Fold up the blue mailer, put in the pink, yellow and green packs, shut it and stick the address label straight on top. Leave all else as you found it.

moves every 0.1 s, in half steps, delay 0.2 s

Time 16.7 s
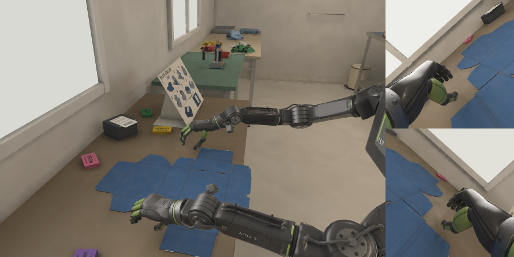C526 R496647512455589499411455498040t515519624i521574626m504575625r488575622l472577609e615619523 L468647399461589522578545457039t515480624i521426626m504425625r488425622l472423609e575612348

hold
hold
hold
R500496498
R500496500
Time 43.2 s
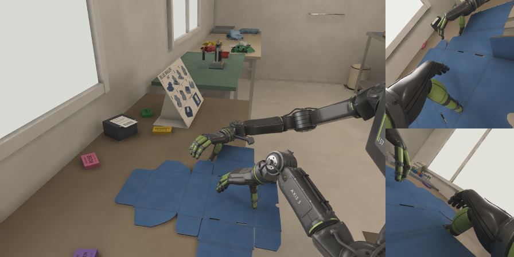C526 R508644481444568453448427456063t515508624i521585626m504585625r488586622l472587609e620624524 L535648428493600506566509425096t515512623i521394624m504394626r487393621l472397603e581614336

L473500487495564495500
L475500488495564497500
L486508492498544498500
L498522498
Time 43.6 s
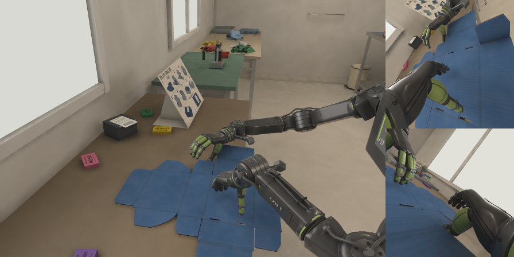C526 R508644481444568453448427456063t515508624i521585626m504585625r488586622l472587609e620624524 L528648425499600503518503402096t516512623i521394624m504394626r487393621l472397603e577609340

L504532499
Rt500502500 L504534497
L502524498
Lm499500500
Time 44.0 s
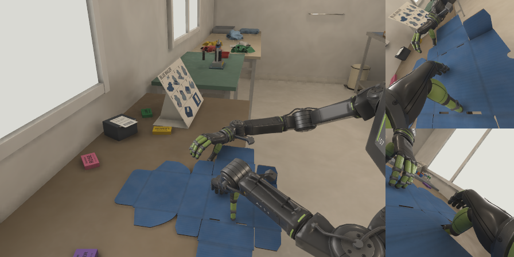C526 R508644481444568453448427456063t515508624i521585626m504585625r488586622l472587609e620624524 L528653425500600504511504401096t516513623i521394624m504394625r487393621l472397603e577611342

hold
Lt499498501m499499500
L503520495498500498500t499497501
Rt500501501
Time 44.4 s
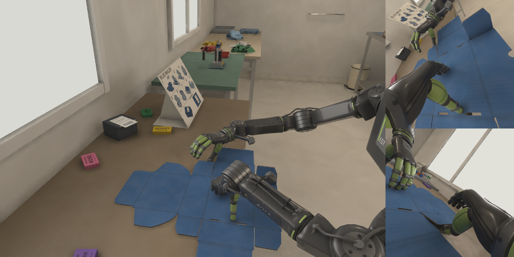C526 R508644481444568453448427456062t515508624i521585626m504585625r488586622l472587609e620624524 L528653425499600504511504401096t516514622i521394624m505395625r487393621l472397603e577611343

Lt499496501m499498501
hold
hold
Rt501502500 Lt499496501
Lt499495501m498498500
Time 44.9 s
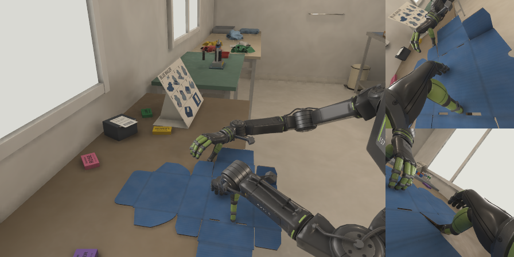C526 R508644481444568453448427456063t514508625i521585626m504585625r488586622l472587609e620624524 L528653425499600504511504401096t516514622i521394624m505394625r487393621l472397603e577611343

Rt501502499 Lm498498501
Lt498494502
R498500498 Lm498498501
hold
R500498500 Lt499494501
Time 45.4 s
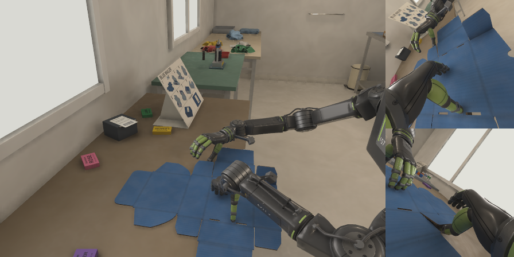C526 R508644481444568453448427456062t515508624i521585626m504585625r488586622l472587609e620624524 L528653425499600504511504401096t515513623i521394624m504394626r487393621l472397603e577611343

Rt501502500i500498500m500498500r500498500l501498500 Lm498497500
R497498496508494500500t500501500i500489500m500488500r500488500l501488500 L501524496496500499500
R496494489518486501500i500489500m500488500 L502530498491500498500t499493502
R497488482531480500500i500488500m500488500r500488500l500490500 L502532498491500498500
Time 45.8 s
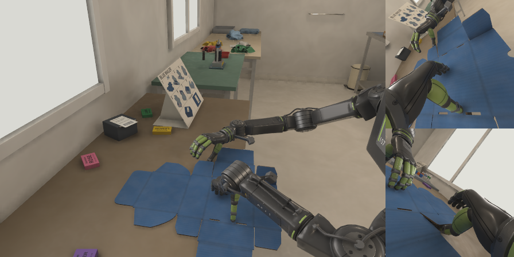C526 R508644481445569454449428453058t515509624i521582626m504582625r488582622l473583610e619623523 L528653425499600503511503401096t515513622i521394624m504393625r487393621l472397603e577611343

R498486480538476499500i500487500m500488500r500487500l500489500 L502532498
R500486480542472498500i500487500m500488500r500487500l500489500e464438505 Lt498493501
R502488477545472500500t500507500i500499499m500501499r500497500l500496500e464438501
R501490475545472500500t501517499i500499498m500503499
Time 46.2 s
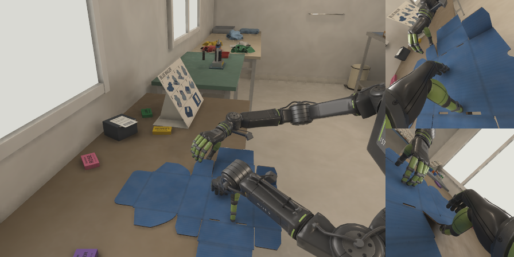C526 R508642477452580465459444428042t515508624i521565626m504565626r488564622l473567610e612613524 L528653425498600503511503401096t515513623i521394624m504393625r487393621l472397603e576611343

R501492473547470499500t502528496i500494497m500501498 Lt498494501
R499494474547470499500t502529494i499489496m500495498 Lt498496500m498499502
R499496474545470500500
R499498476540472498500t502517494i500488497m500489498r500491500l500492500 Lm497500502
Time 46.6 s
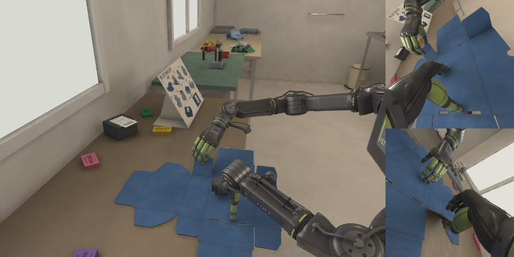C526 R509640473458589485477473406015t516532621i521558622m504565623r488566622l473568610e604601521 L528653424499600502511502401096t516512623i521394624m504392624r487393621l472397603e576611343

R498500478538474499500t501512496m500490499r500490500l500490500 Lt497495501
R495502497526484499500i500490498m500492499r500491499l500491499
R491502518512492500500t501513496i499488497m500494500r500493499l500493499 Lm497500502
R490502524i499487496m500495500r500494500l500494500
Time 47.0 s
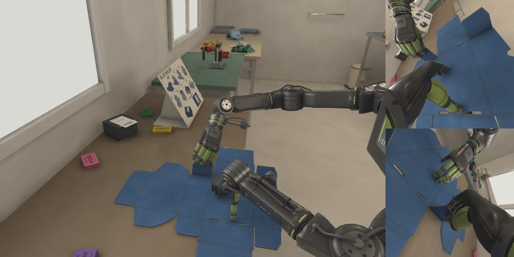C526 R509640469459591502494499400000t517540620i521554623m504554622r487557622l472558609e597594513 L528653425499600503510503401096t515513622i521394624m504393625r487393621l472397603e576611343

Rt500511496i499488496r500495500l500495500
R495502507t499508498i499489497m500498501r500495500l500496500
R495502505t498503499i499493498m500501501
Rt497500500i499495499m500502502 Lt498495501m499501501
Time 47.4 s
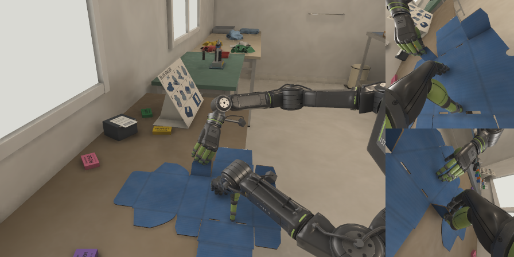C526 R508639472459591502496501400000t518538622i522553624m504550623r487550622l472552609e597594513 L528653425498600503511503401096t515512622i521394624m503393625r487393621l472397603e576611343

Rt497498500i499497499 Lm500501501
Rt497497501i500499500 L504534497
Rt498497501m500501500
Rt499499501i500498500m500499500r500499500l500498500 Lm500502501
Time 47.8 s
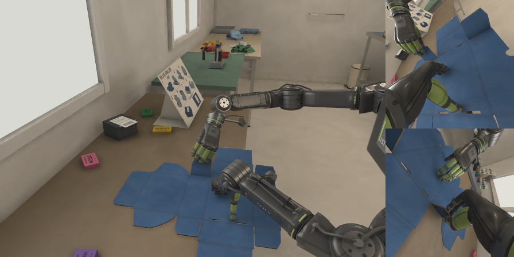C526 R508640472459591503496501400004t517533623i521551624m504552625r487548622l472551609e597594513 L527653425498600503511503401096t515512622i521394624m503393625r487393621l472397603e576611343

hold
Ri500499500 Lm501502502
Rt499501500
hold
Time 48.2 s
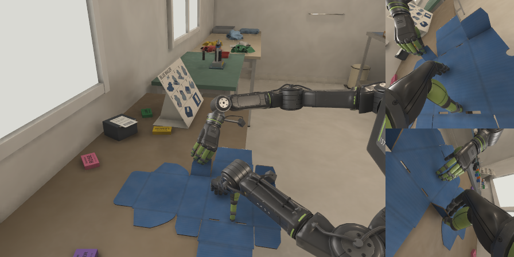C526 R508640472459591502495500400005t515531624i521550625m504551625r487547622l472549609e597594513 L527653425498600503511503401096t516512622i521394624m504393625r487393621l472397603e576611343

hold
Rt499501500 Lt497495501m500503502
hold
hold
Lm501503502
hold
Ri500500501
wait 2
Lt496495501m501503502
hold
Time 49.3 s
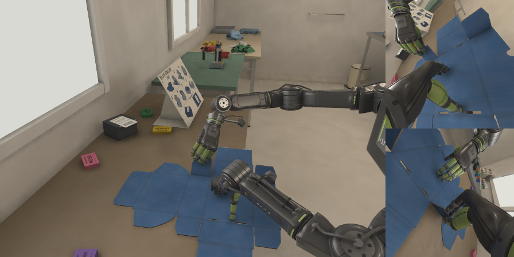C526 R508640472459591502495500400005t515531624i521551626m504551625r487547622l472549609e597594513 L527653425498600503512503401096t516512622i521394624m504393625r487393621l472397603e576611343

Lm501504501
hold
hold
hold
Lm501504502
hold
hold
Lm501504503
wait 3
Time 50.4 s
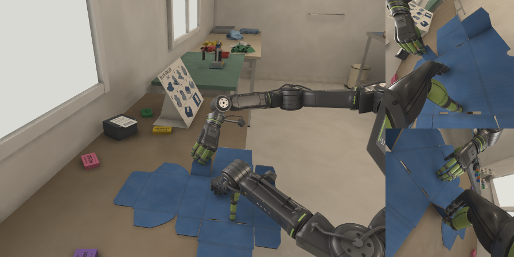C526 R508640472459591502495500400005t515531625i521551626m504551625r487547622l472549609e597594513 L527653425498600503512503401096t515512623i521394624m504393625r487393621l472397603e576611343

hold
hold
Lm501505502
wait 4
Lt496495500
hold
hold
Lt494495500
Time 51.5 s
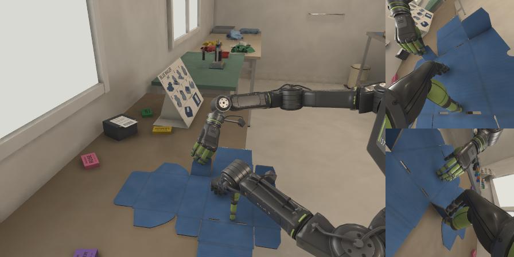C526 R508640472459591502495500400005t515531625i521551626m504551625r487547622l472549609e597594513 L527653425498600503512503401096t516512622i521394624m504393625r487393621l472397603e576611343

Lt495494501
Lm500506502
hold
R491500494500496500500t500505499i500497499m500498500 L505534495491502496500
R480500481500490500500t500507498i499496498 L505536495t496494501
R483498477500490500500
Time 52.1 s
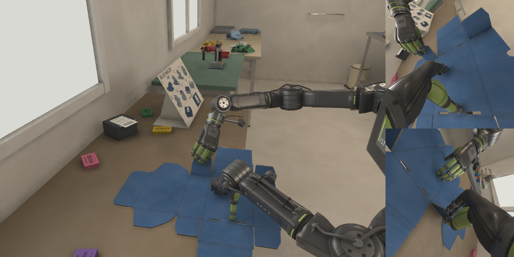C526 R508640472459591502496500400005t515531624i521551626m504551625r487547622l472549609e596594511 L527653425498600503512503401096t515512622i521394624m504393625r487393621l472397603e576611343

R499494486500494502500t500508498i499495498m500497499
R513488495499498506500t500508498i500493498e515494534 Lm501506503
R526484497499500506500 Lt497495501
R534482496499500506500t500509498i499492497m500498500 Lt497495501
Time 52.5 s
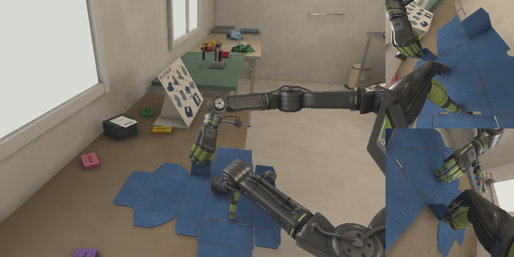C526 R506639469458591500501500400000t516534624i521550625m504548624r487547622l472549609e595593510 L527653425499600503512503401096t514512622i521394624m504393625r487393621l472397603e576611343

R539484493500500508500t500511497i499492497
R543488492500500508500t501513496i499492497m500498499 L507538495489502496500t498495501
R543494492500500508500t501515495i499491497
R545498491499500506500t502516495i499490496m501496499
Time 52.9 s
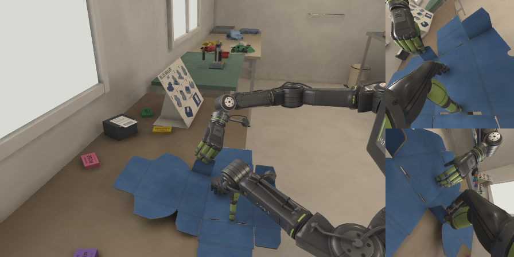C526 R512636468452588500501500400000t515534624i521549625m504547624r487547622l472549609e602593520 L527653425498600503512503401096t515512622i521394624m505394625r487393621l472397603e576611343

R545504491499500506500m501497499 Lt498495501
R542510488499504506500 Lm499505502
R540516484499508506500
R537520481499512506500e521496523
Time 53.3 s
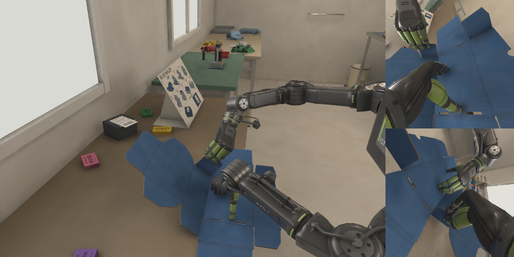C526 R521636466447585500500500400000t514534624i521548625m504546624r487547622l472549609e608594528 L527653425498600503511503401096t515512622i521394624m505394625r487393621l472397603e576611343

R533524480501512504500
R527526483501510504500 Lt499495501
R520528488500506502500t505517494i498492496m500496498 Lm500504503
R515528493500504500500
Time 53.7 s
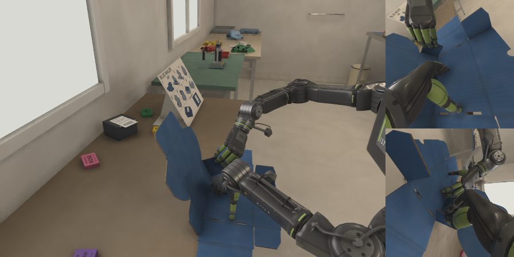C526 R528639462442581506491500400000t513534624i522548625m505546624r487547622l472549609e612594532 L527653425498600503511503401096t514512622i521394624m504394625r487393621l472397603e576611343

R511530496
R508526499 L505538495t500495501
R502518500500500498500
hold
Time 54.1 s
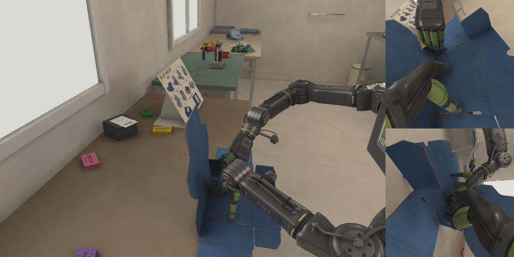C526 R531644461441580507489500401000t514534624i520547624m504546624r487547622l472549609e613595533 L527653425498600503511503401096t514511622i521394624m504393626r487393621l472397603e576611343

Lt501496501m501505502
hold
hold
hold
Lt501496501
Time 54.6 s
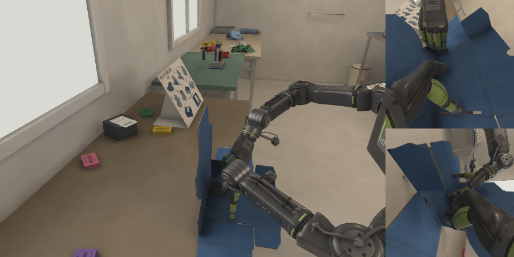C526 R531644461441580507489500401000t514534624i520547624m504546624r487547622l472549609e613596533 L527653425498600503511503401096t515511622i521394624m504394625r487393621l472397603e576611343

hold
Rt505517495i501493497
hold
Lt502496501m500505502
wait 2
Ri498494498
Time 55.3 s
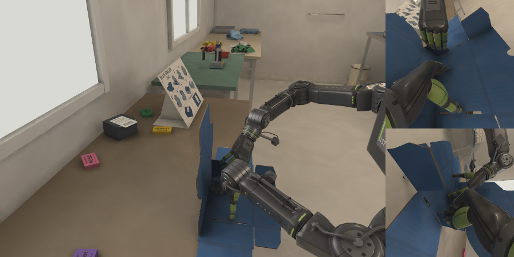C526 R531644461441580507489500401000t515533624i522547624m504546624r487547622l472549609e613596533 L527653425498600503511503401096t515511622i521394624m504394625r487393621l472397603e576611344

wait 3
Rm501495497
hold
Lt502496501
hold
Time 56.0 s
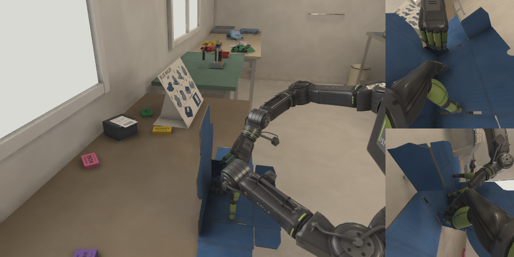C526 R531644461441580506489500401000t515534624i521548625m505546624r487547622l472549609e613596533 L527653425498600502511503401096t515511622i521394624m504394625r487393621l472397603e576611344

hold
R496518503t504519493i499491496m500493496 L507522495
R496530503t505529488i498486494m500491495 L508506490491496496500
R497528505t505530486i498485493m500490494 L513488473500478498500
Rt503530487i497484492m499494497 L518470454506460501500t500501500e528488423
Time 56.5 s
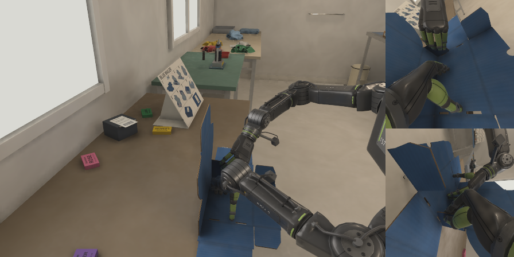C526 R531645461441580506489499401000t516534624i522547625m505546624r487547622l472549609e614597533 L528652425499600501512502401096t516508623i521394624m503392626r487393621l472397603e576610343

L520456445513452504500t499503500m500500499
L520454443515450505500t499504500m500496498
L513462441513448504500
L502468435509448502500
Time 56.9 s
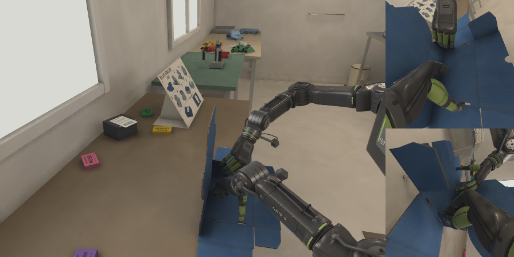C526 R531646461441580506489499401000t515535624i522548625m503546624r487547622l472549609e614597533 L532645414494599509543510410096t516511623i521394624m504396626r487393621l472397603e584608325

L493478428504448499500
L483484422502446500500
L475490419500446498500
L466492419500450498500
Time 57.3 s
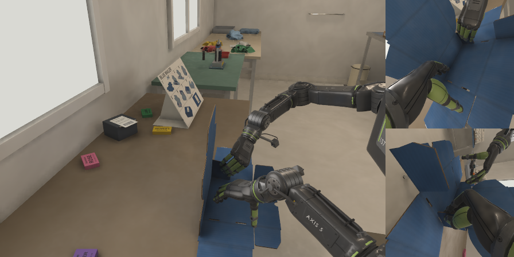C526 R531646461440580506489499401000t515535624i522548625m503546624r487547622l472549609e614597533 L530639398489599510574515435096t515512623i521394624m504394625r487393621l472397603e593605313

L451504432504458499500
L434516451513466504500
L426536487526476507500
L434548517535486512500
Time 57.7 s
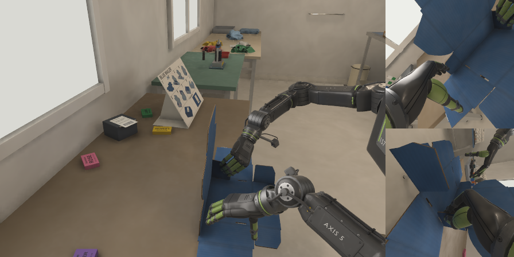C526 R531646461440580506489499401000t515535624i522548625m503546624r487547622l472549609e614597533 L520640384486598510591517463096t515512623i521394624m504394625r487393621l472397603e597605310

L461544520526494509500
R497518505 L486530511511500504500
R495500505 L499520506502504502500
R495486505 L501516506502510500500
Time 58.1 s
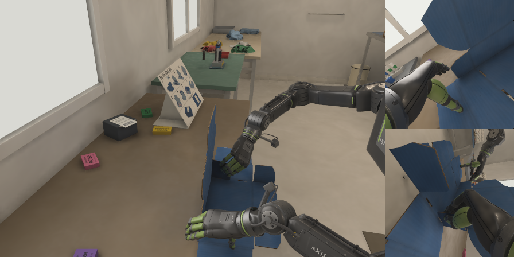C526 R531646461441580506489499401000t515535624i522548625m503546624r487547622l472549609e614597533 L511648386479594526592528473096t515512623i521394624m504394625r487393621l472397603e597612313

R494484503 L506516511503528495500
R498492500 L509516517505544495500
L512514518507550497500t499499500e490498510
Rt503529487m503492495 L514512518508552499500
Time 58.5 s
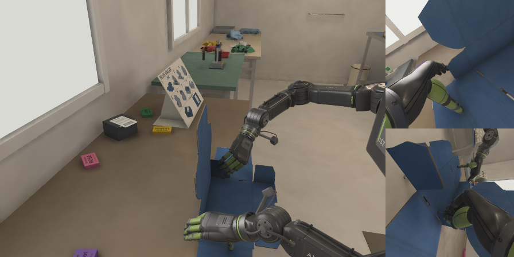C526 R530643462442581506489500401000t516536624i522548625m502547625r487547622l472549609e613596533 L511649388486594531588526460096t516513623i521394624m504394625r487393621l472397603e595609313

L516512519507554497500
L518512519509556496500t495497501i501500500
L518512519509556496500
Rm497490494 L519510517507554497500t493497501
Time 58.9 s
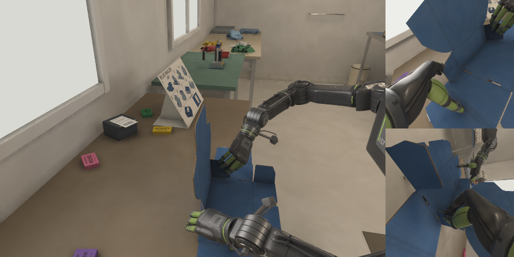C526 R530643462442581507489500401000t517536624i522548625m508547625r487547622l472549609e613595533 L514649392503593537569525432096t519514622i520394624m504394625r487393621l472397603e591611319

L521510516506552499500t491497500
L525508516504552501500t490498500
L525508514503550504500t489498500i503500500
L522508510503548504500t489498500i502501500
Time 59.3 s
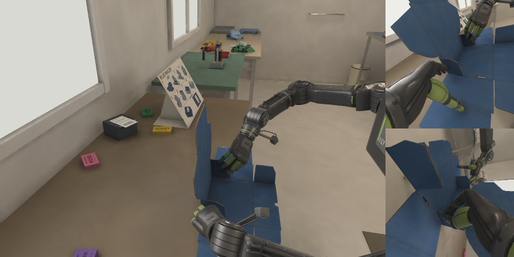C526 R530643462442581507489500401000t517536624i522548625m507547625r487547622l472549609e613595533 L518649395521591537541526413096t520512623i520395624m504394625r487393621l472397603e583612330

R502512498 L516510507502532502500t489498500i502502501
R504528497 Lt488498500i500500501
R504528499 Lt488497500i499498500m500498500
L502510500t488497500
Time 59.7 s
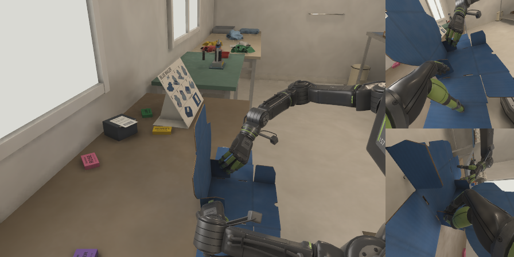C526 R530645462441581506489500401000t516536624i522548625m507546625r487547622l472549609e613596533 L522649397530591530517525405096t517513623i523396625m504395626r487393621l472397603e579610337

hold
Lm501498500
L500510500t492495501i500503501m500502500r500504500l500503502
R500522502 L500496492t497488501i500511501m500511499r500513500l500509505
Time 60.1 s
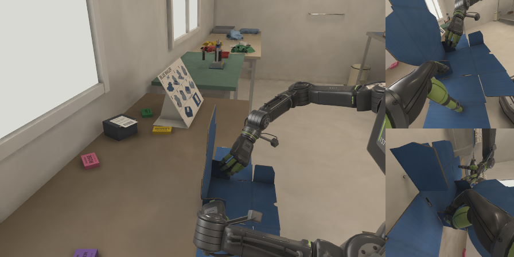C526 R531645462441580506489500401000t516536624i522548625m507546625r487547622l472549609e614597533 L522649397530591529517525405096t516512623i521394624m504395626r487393621l472397603e579610337

R502530502 L505480483t498489501i500514501r500513500l500509505
R503532504m498493497 L521476484510494508500t501488501i500510500m500511500r500505500l500507503
L543480490513482516500t502490501m500502500r500504500e560518409
Re497506496 L556486494516476517500t501498500m500502500
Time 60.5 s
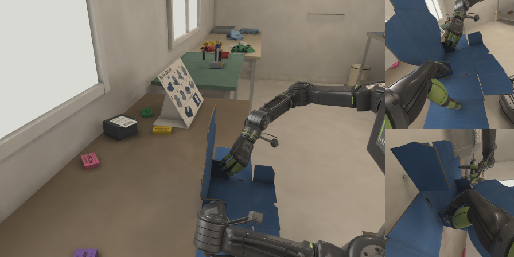C526 R530646462440580506489499401000t515536624i522548625m506546625r487547622l472549609e614597533 L523646394527591532518528406078t514500624i521408626m504406625r488406621l473407608e581611332

L563488498518472519500t500494500i500504500m500502500
L572488505521466523500t501484499i499510500m500506500
L585492519521462527500t500497500i500502500m500502500r500501500
L589500542522460528500t500507500i500496500
